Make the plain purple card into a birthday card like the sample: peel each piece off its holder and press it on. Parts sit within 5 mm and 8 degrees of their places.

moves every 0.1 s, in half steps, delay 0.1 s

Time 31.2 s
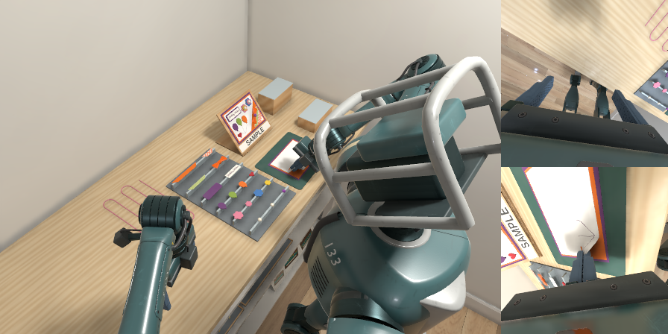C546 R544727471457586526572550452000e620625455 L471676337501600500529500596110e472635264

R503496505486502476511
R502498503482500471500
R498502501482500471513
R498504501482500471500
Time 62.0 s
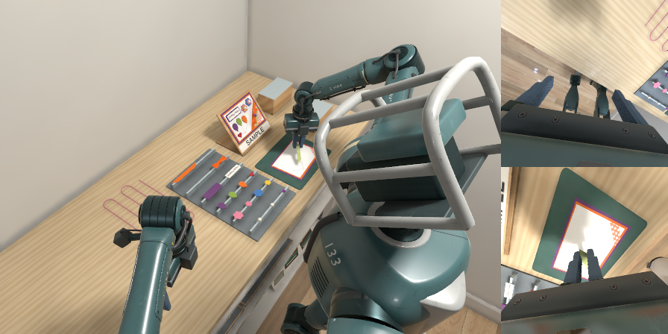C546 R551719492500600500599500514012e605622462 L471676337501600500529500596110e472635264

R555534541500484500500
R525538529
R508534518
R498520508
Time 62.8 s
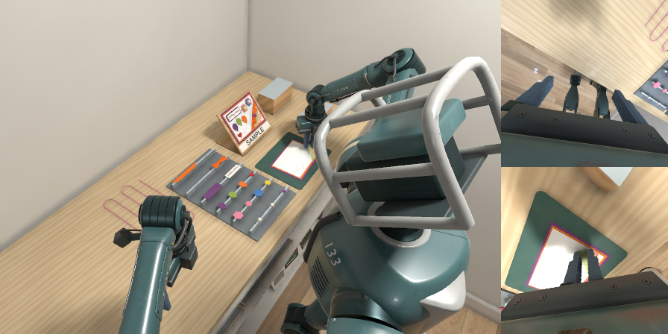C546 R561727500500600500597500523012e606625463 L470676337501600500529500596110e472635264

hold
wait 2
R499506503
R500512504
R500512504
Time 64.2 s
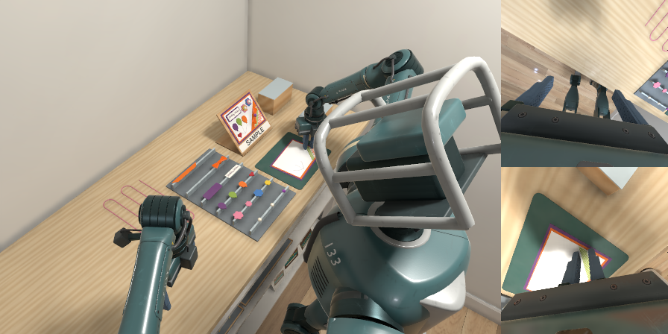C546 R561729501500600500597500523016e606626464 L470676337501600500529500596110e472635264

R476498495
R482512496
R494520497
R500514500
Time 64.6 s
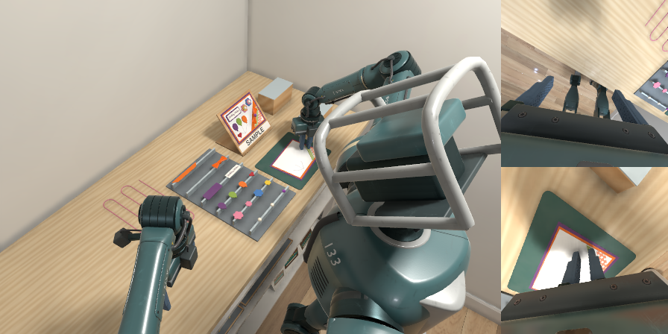C546 R558730500500600500597500523016e605628464 L470676337501600500529500596110e472635264

hold
R502500499
R503490496
R507490476
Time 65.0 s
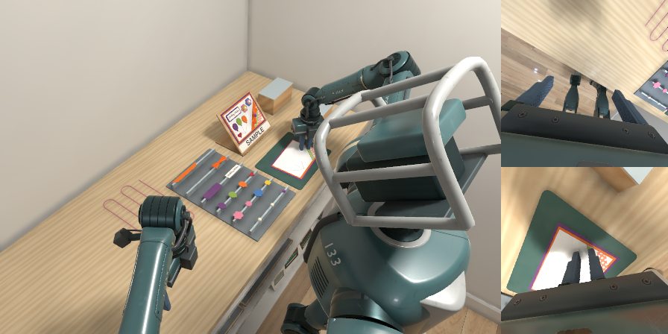C546 R558730500500600500597500523016e605628464 L470676337501600500529500596110e472635264

R511494457
R508508466
R504518486
R501516497498500501500
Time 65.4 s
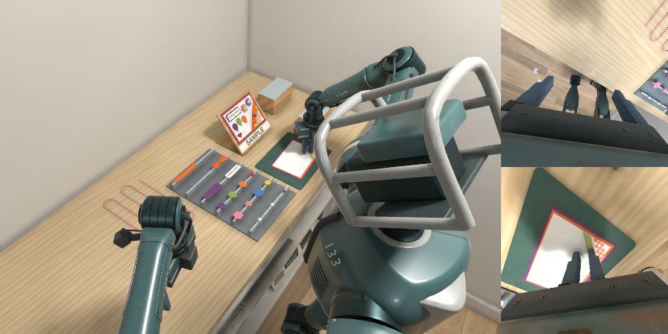C546 R559729494500600501597500523016e606624463 L471676337501600500529500596110e472635264

R500506500
R500498500
R500490496
R505488476
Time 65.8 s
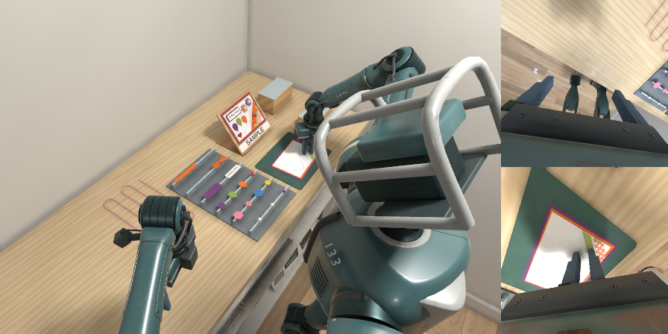C546 R559730494500600500597500523016e606624463 L470676337501600500529500596110e472635264

R509494458e511480487
R508508466
R504518486
R499516498
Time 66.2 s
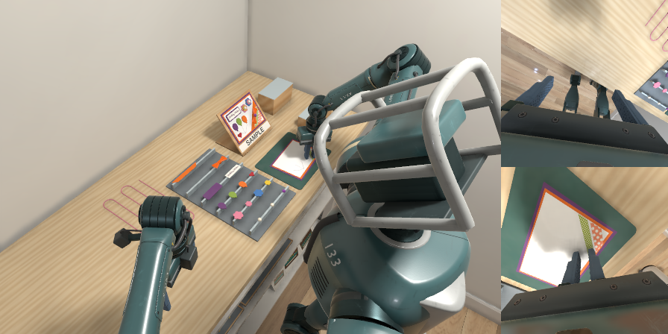C546 R561729487500600501597500523016e607621461 L471676337501600500529500596110e472635264

R500508500
hold
hold
R500486500
R495466498497502499508
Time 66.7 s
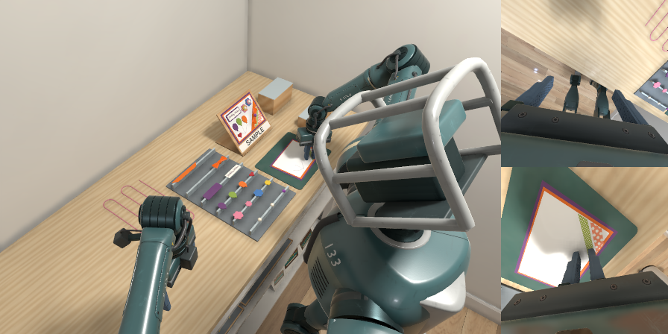C546 R561730487500600501597500523016e607622461 L471676337501600500529500596110e472635264

R466458496500508500500
R431466488500516500500
R407482485500522500500
R397494484499526498500
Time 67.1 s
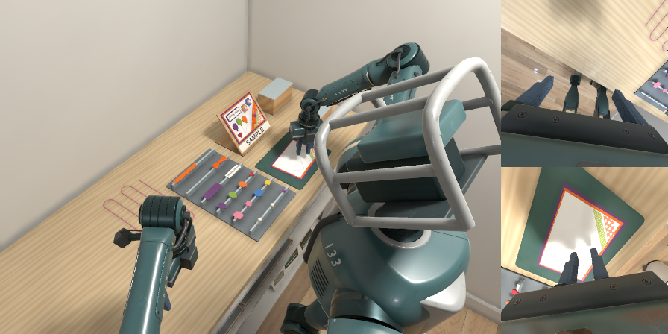C546 R551722485500600500599500515024e606620461 L471676337501600500529500596110e472635264

R392500482500526500500
R391500481500524500500
R391500481500524500500
R390500483500524500500
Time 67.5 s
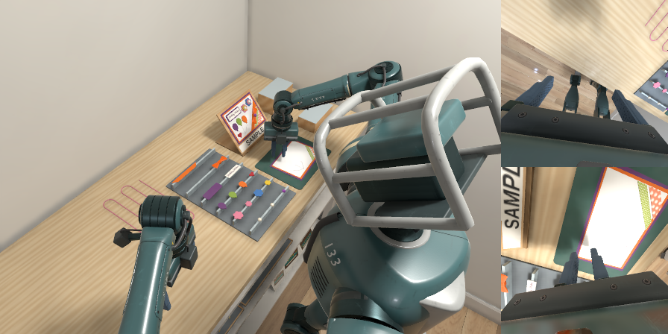C546 R529722481500600500600500496024e599637468 L470676337501600500529500596110e472635264

R388500484503526501500e421650503
R389500482503526501500
R388498480503524501500
R391500481500524500500
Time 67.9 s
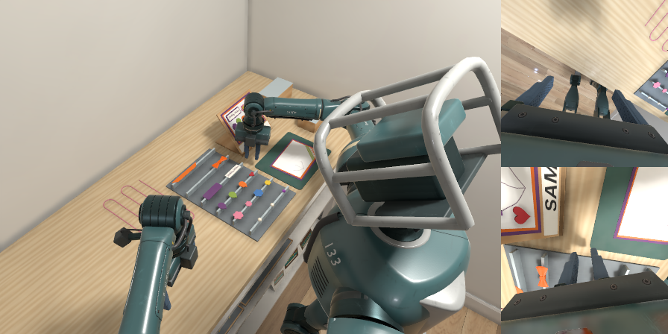C546 R506722477500600500597500477024e583667469 L471676337501600500529500596110e472635264

R389500482501524502500
R391500481501524502500
R391500481503524501500
R392500482503524501500
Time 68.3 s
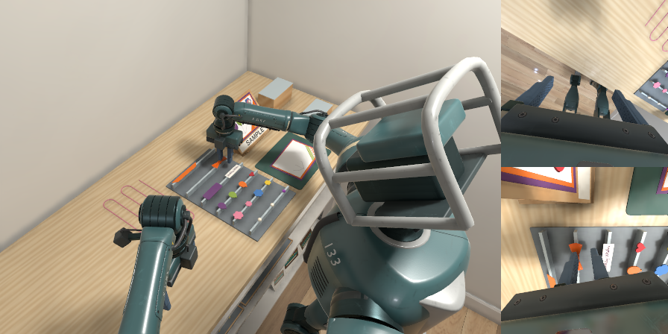C546 R483722473500600499591500459024e560678463 L471676337501600500529500596110e472635264

R397502484501524502500
R405502486501522502500
R429500491501516502500
R456500495501510502500
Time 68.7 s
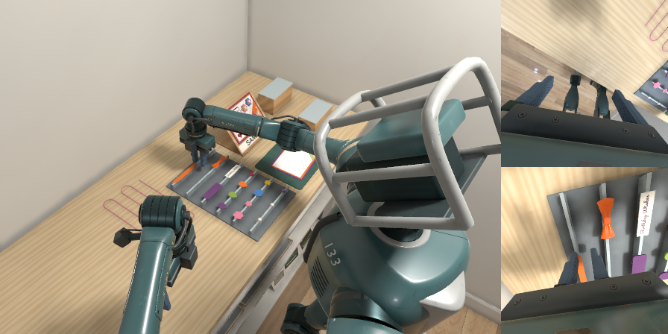C546 R463723469501600499583499445024e537676453 L470676337501600500529500596110e472635264

R481502499
hold
R499502503501500502500
hold
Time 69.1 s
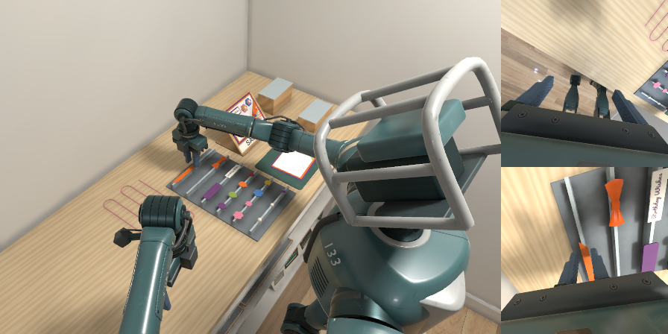C546 R459723468500600500582500442024e531674450 L471676337501600500529500596110e472635264

hold
hold
hold
R502514499
R503526498
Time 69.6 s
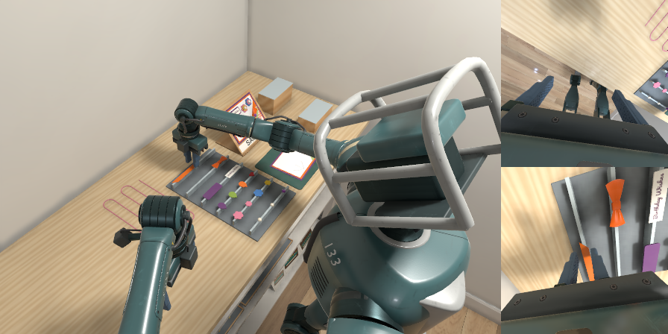C546 R459723468500600500582500442024e531674450 L470676337501600500529500596110e472635264

R503528498
R500518500
hold
hold
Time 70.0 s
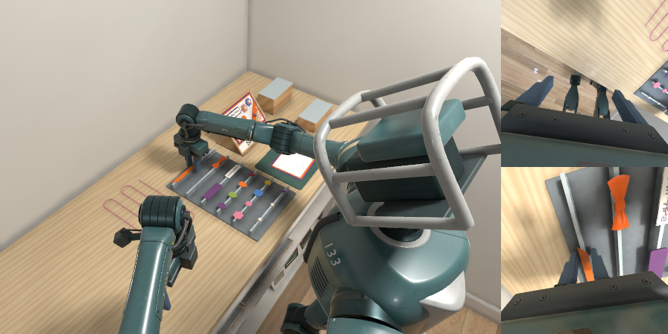C546 R459728468500600500582500442024e532676450 L470676337501600500529500596110e472635264

hold
R500500500500500500490
hold
hold
hold
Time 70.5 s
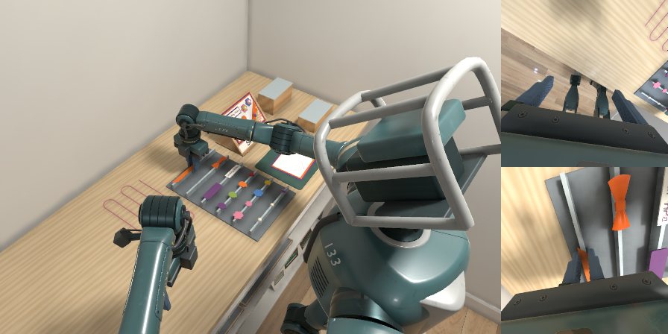C546 R459728468500600500582500442015e532676450 L470676337501600500529500596110e472635264

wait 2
R500498500
R500496500
R500494500
R500494500
R500496500
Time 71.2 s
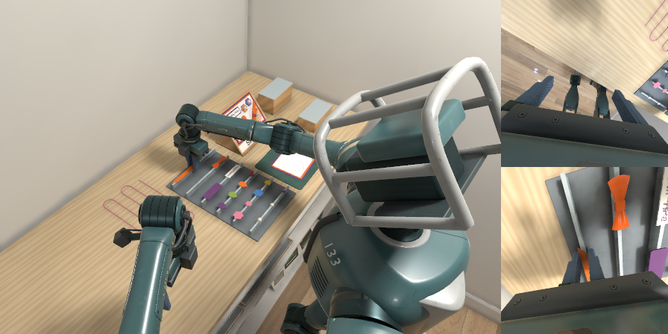C546 R459727468500600500582500442015e532676450 L470676337501600500529500596110e472635264

R500498500
hold
hold
hold
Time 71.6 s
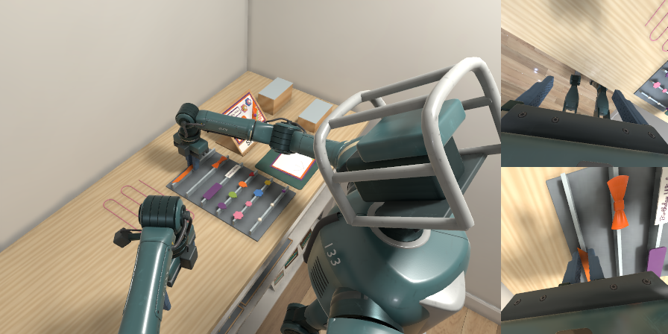C546 R459727468500600500582500442015e532676450 L470676337501600500529500596110e472635264

hold
hold
R501500502
hold
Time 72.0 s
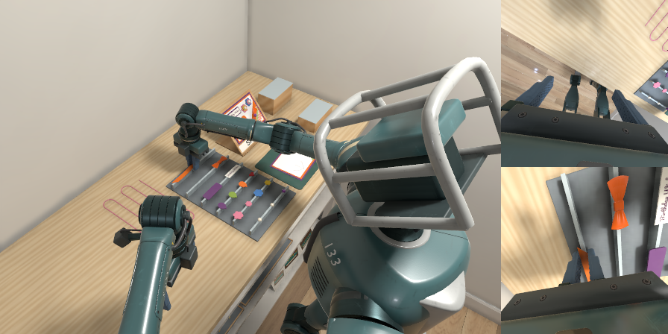C546 R459727468500600500582500442015e532676450 L471676337501600500529500596110e472635264

hold
R500498500
R500498500
R500498500
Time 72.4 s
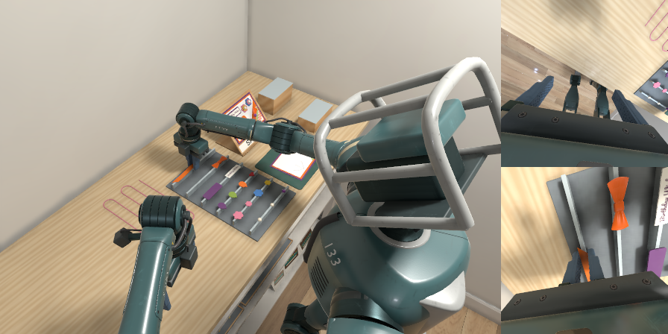C546 R460727469500600500582500442015e532676450 L471676337501600500529500596110e472635264

hold
hold
R500498500500500500497
R500498500500500500496
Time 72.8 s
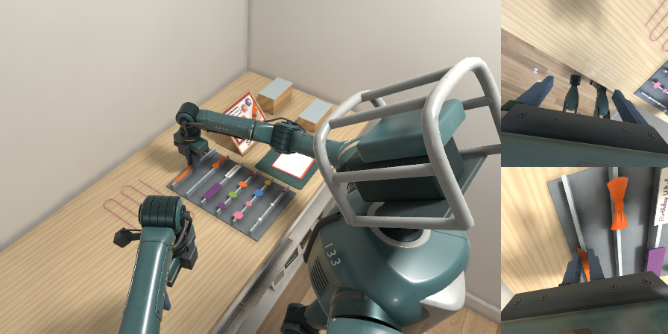C546 R459726469500600500582500442015e532676450 L470676337501600500529500596110e472635264

R500496500500500500509
R500496500
R500496500
R500496500
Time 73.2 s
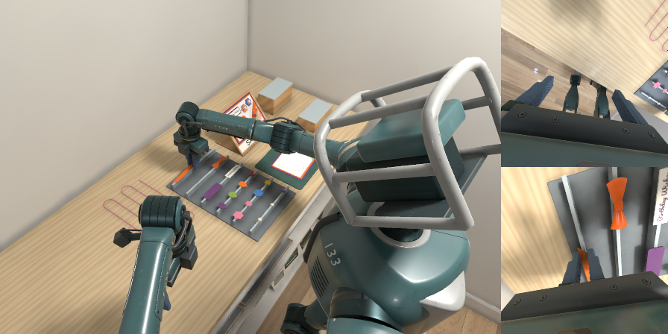C546 R459726468500600500582500442015e532676450 L470676337501600500529500596110e472635264

R500496500
R500496500
R500496500
R500494500
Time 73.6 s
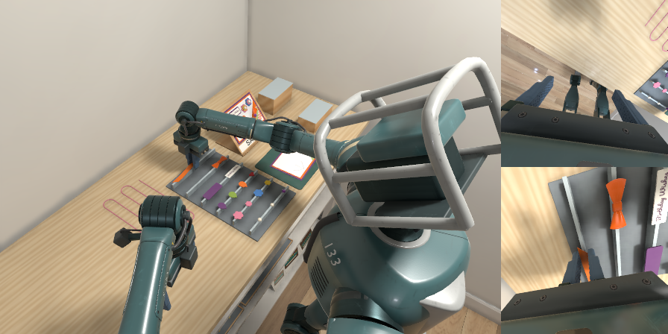C546 R459725468500600500582500442015e532675450 L471676337501600500529500596110e472635264

R500494500
R500496500
R500496500
R500494500
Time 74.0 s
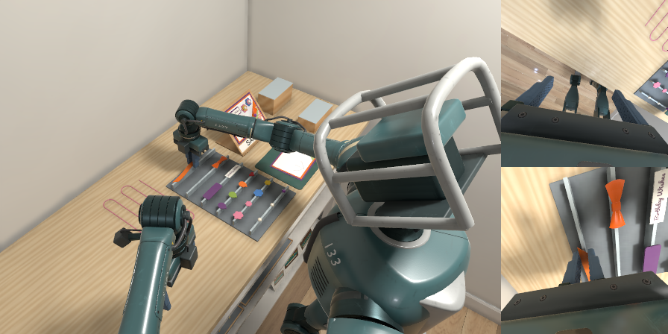C546 R459724468500600500582500442015e532675450 L471676337501600500529500596110e472635264

R500492500
R500492500
R500490500
R499484498
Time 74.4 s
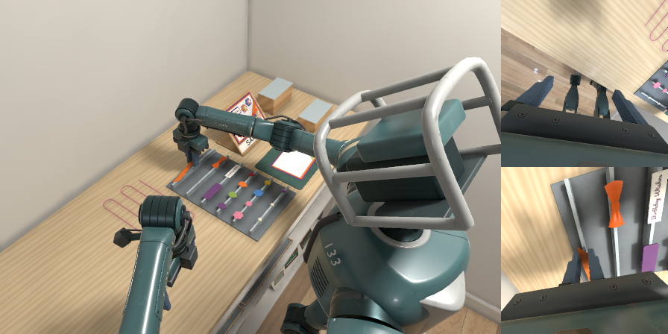C546 R459722468500600500582500442015e532674450 L471676337501600500529500596110e472635264

R499468498500496500500
R502452499500490500500
R508438502502486499500e499482507
R516436505502484499500
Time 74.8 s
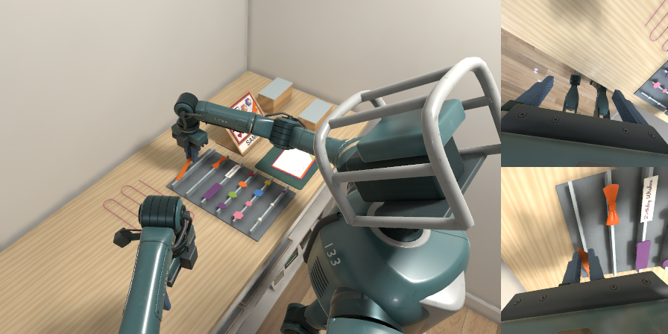C546 R459716468500600500583500445015e532672451 L470676337501600500529500596110e472635264

R543450508499480498500
R572468515499478498500
R596488520499476498500e601492558
R606498521499476498500e615480559
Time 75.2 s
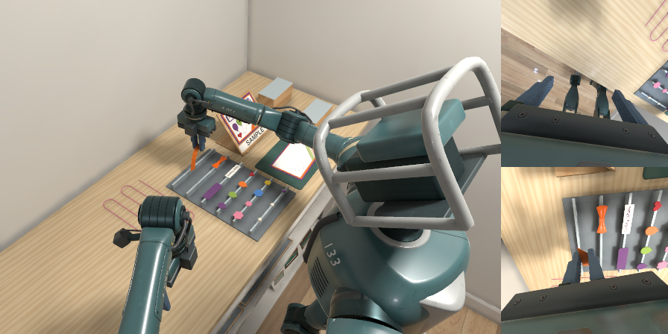C546 R468705470500600501590500457015e539670457 L470676337501600500529500596110e472635264

R610504521496478497500
R610506521496478497500
R608506522497478499500
R608504522497478499500
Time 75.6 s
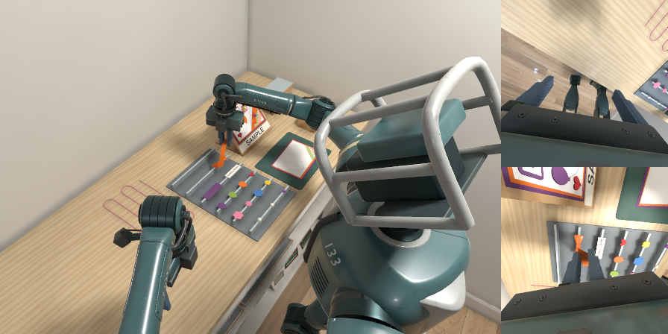C546 R490705475500600501596500473015e562667468 L470676337501600500529500596110e472635264

R608504522499478498500
R607506523499478498500
R607506523497478499500
R607506523497478499500
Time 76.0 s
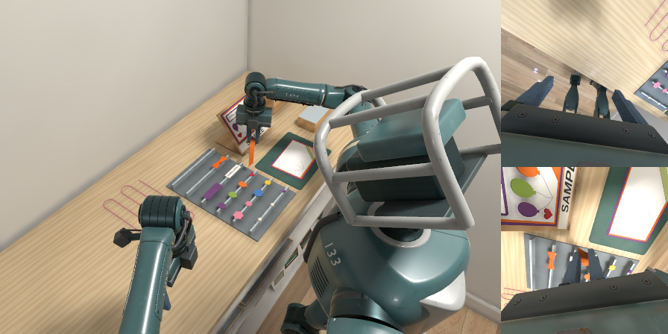C546 R512705481500600501599500489015e586656471 L470676337501600500529500596110e472635264

R609506524498480501500
R607506523500480500500
R605504524500478500500
R605506524500478500500
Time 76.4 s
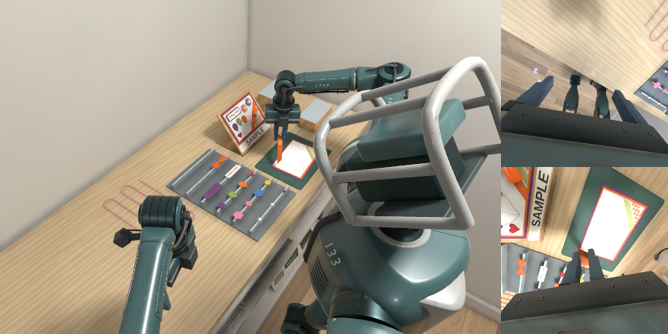C546 R534706486500600500600500505015e605634466 L471676337501600500529500596110e472635264

R602510528500478500500
R592520529500480500500
R554542536500488500500
R520564539
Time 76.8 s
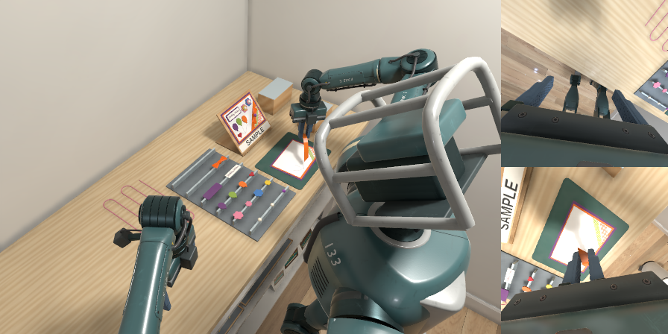C546 R555709492500600501598500521015e615622458 L471676337501600500529500596110e472635264

R497574540499498498500
R493568536
R494552526
R496534518
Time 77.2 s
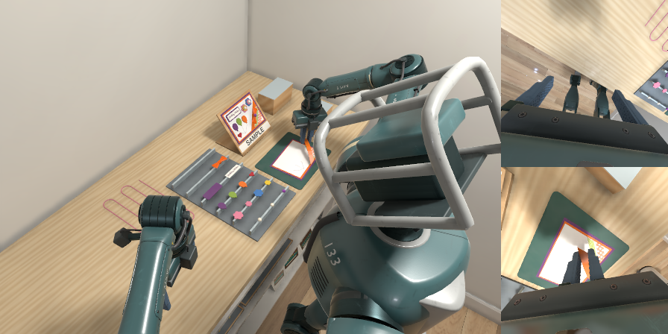C546 R557723500500600499597500523015e610630463 L470676337501600500529500596110e472635264

R497516511
hold
R500500500
hold
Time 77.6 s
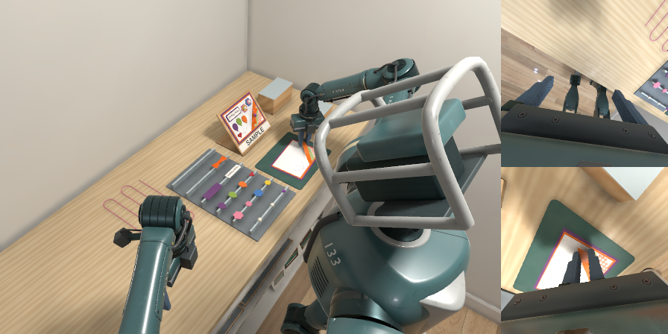C546 R557727503500600500597500523015e608633464 L470676337501600500529500596110e472635264

hold
R499506503
R500512504
R500512504
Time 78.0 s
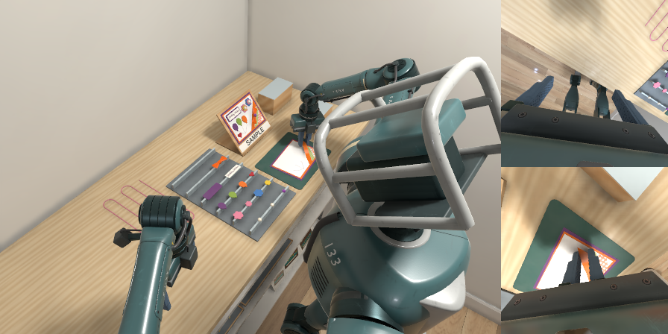C546 R557728503500600500597500523015e608633464 L470676337501600500529500596110e472635264

R501508502
R501504502
R501502502500500500510
R500500500500500500504
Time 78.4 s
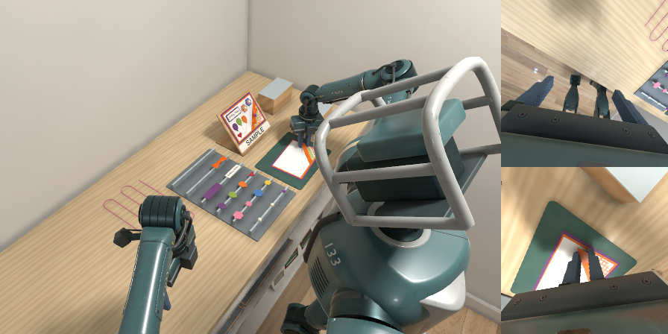C546 R557730503500600500597500523015e607634465 L470676337501600500529500596110e472635264

hold
hold
hold
R501494502
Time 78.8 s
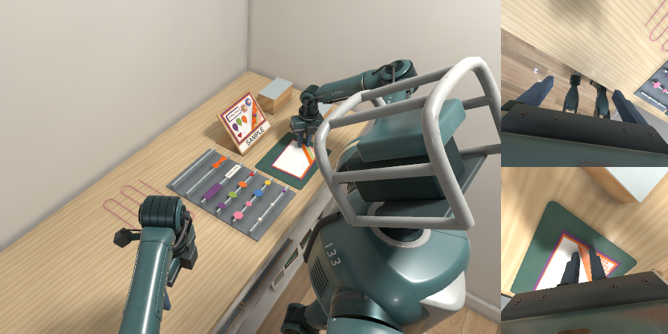C546 R557730503500600500597500523019e607634465 L471676337501600500529500596110e472635264

R497490502
R485492502
R473500501
R480510502
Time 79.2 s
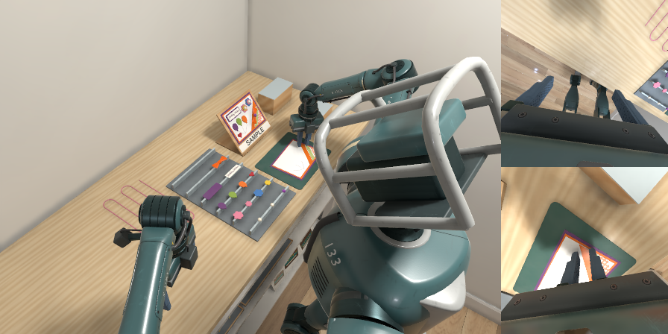C546 R556728503500600500597500523019e607634465 L471676337501600500529500596110e472635264

R491518500
R500514500
hold
R500500500
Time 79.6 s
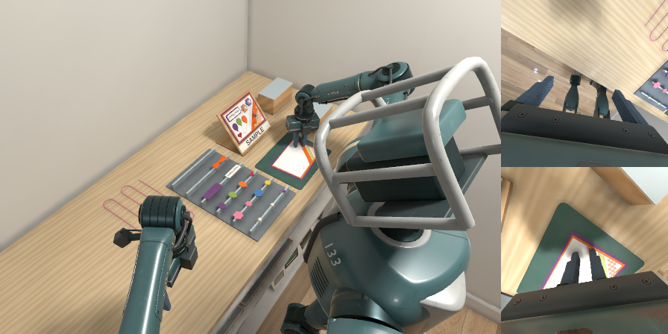C546 R553730504500600500597500523019e605636466 L471676337501600500529500596110e472635264

R502490495
R507490471
R511494450
R510508460
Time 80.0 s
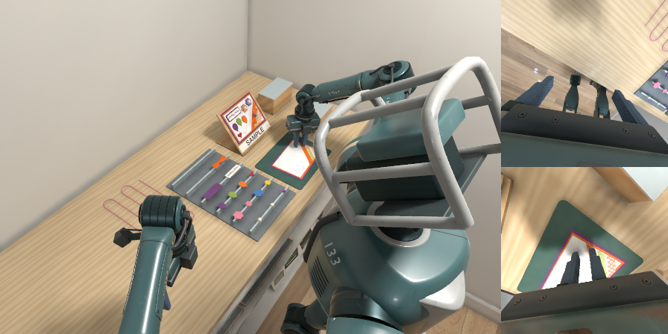C546 R553728501500600500597500523019e607634465 L470676337501600500529500596110e472635264

R503518485
R499516498
R500508500
R500498500
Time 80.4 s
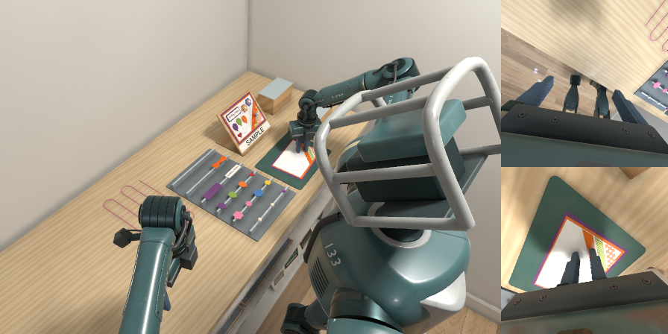C546 R555730496500600500597500523019e608632464 L471676337501600500529500596110e472635264

R501490497
R504490479
R507494464
R506508469
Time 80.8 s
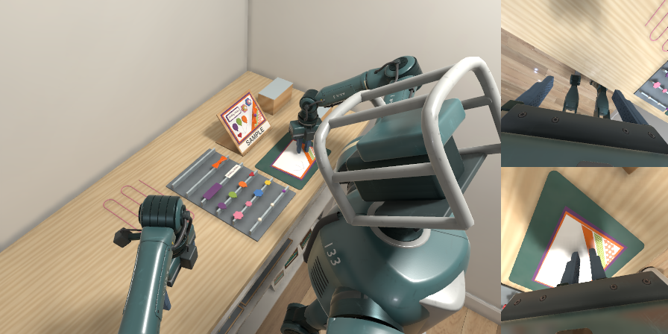C546 R555728494500600500597500523019e608631464 L470676337501600500529500596110e472635264

R503518489
R502516499
R501508502
R501498502
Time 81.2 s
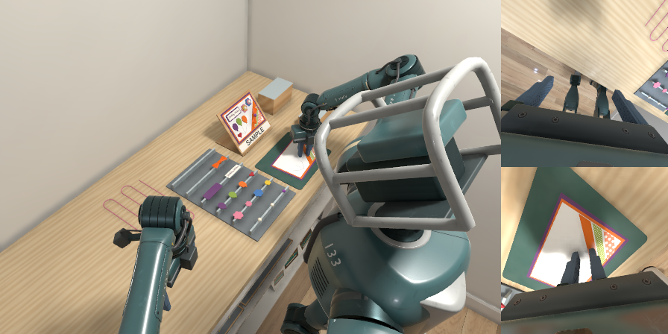C546 R556730491500600501597500523019e609630463 L471676337501600500529500596110e472635264

R502490495
R508490468e517486489
R514494442
R510508456
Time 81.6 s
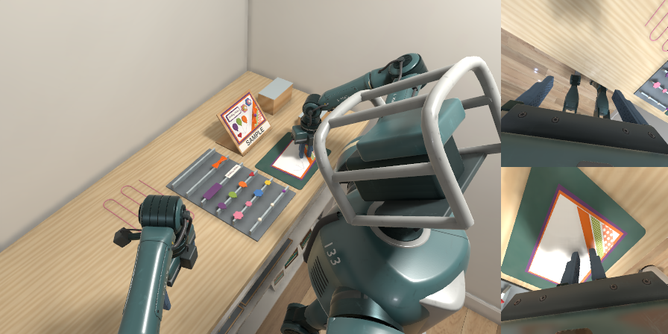C546 R557728487500600500597500524019e610628462 L470676337501600500529500596110e472635264

R504518482
R501516497
hold
hold
R500488500
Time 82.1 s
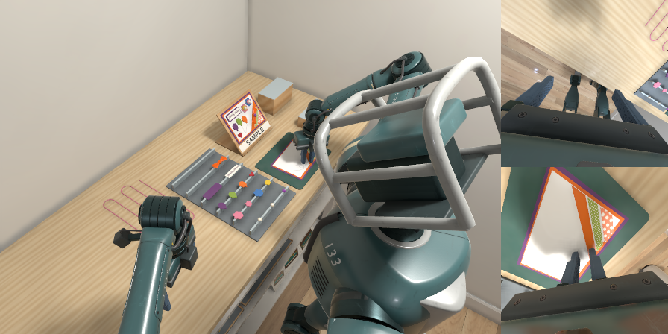C546 R558730483500600501597500523019e611626461 L471676337501600500529500596110e472635264

R496468497498502501523
R473456481500512500500
R447460458500520500500
R427476442499526498500
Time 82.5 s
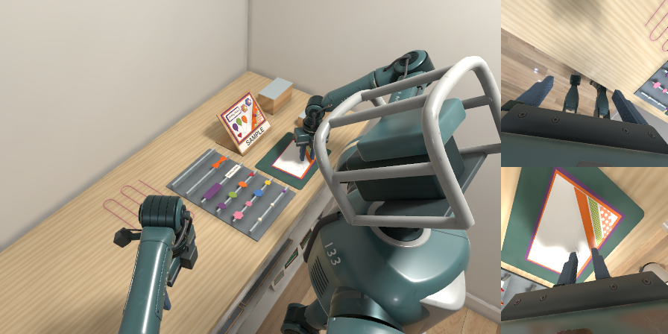C546 R556724481500600500598500520031e612624460 L471676337501600500529500596110e472635264

R418490436499528498500
R415496433500528500500
R413496434500528500500
R412498432500528500500
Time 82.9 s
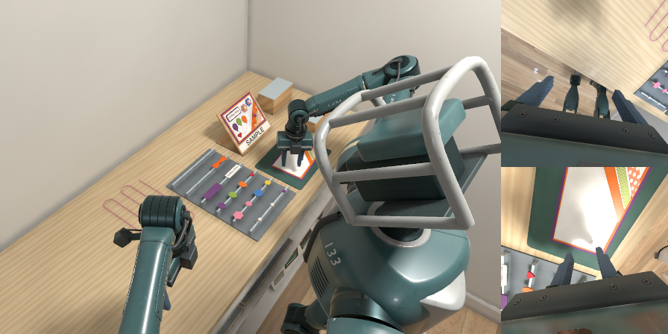C546 R540721468500600500600500501042e606632465 L470676337501600500529500596110e472635264

R412500432500528500500
R413500434500528500500
R413500434500528500500
R415500433500528500500
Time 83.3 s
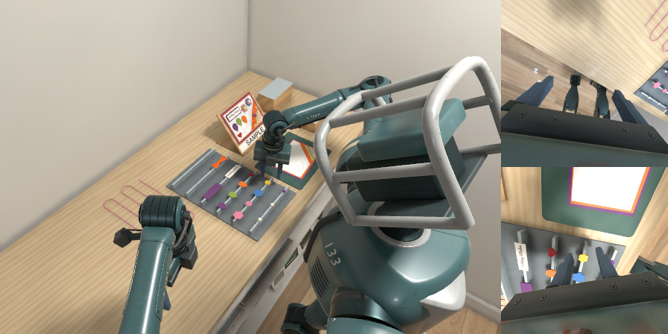C546 R521721453500600500598500480042e593652470 L471676337501600500529500596110e472635264

R413500434500530500500e398582490
R413500434501530502500
R413502434503528501500
R418502436500526500500
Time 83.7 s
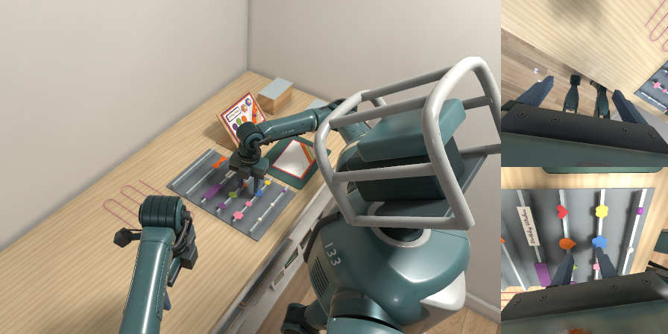C546 R503721439500600500591500459042e572671468 L470676337501600500529500596110e472635264

R426502441500524500500
R444500458501518502500
R465500474501512502500
R484500488
